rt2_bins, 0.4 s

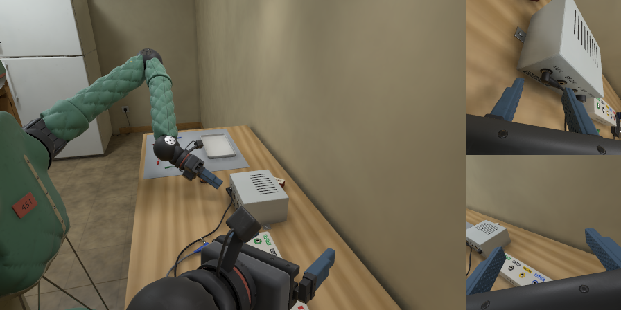R 734 -418 276, 72 66 -21, 69 -71 14, 110. L 667 105 63, 79 -34 -51, 9 -76 64, 53. Camera 618 -720 570, 11 89 -44, 99 -12 0

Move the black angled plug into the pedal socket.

0 129 129 127 128 128 128 0 145 120 116 128 128 128 132
